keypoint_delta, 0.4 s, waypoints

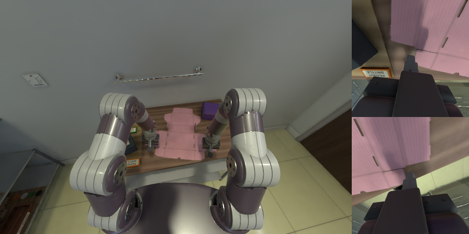R 207 708 344, 7 100 0, 99 -7 -8, 0. L -153 705 373, -7 100 0, 99 7 -8, 0. Base. Head 0 48. Camera 754, 0 74 67, 100 0 0

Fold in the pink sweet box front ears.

R499512498498500500498500500 L500512498 B500500500
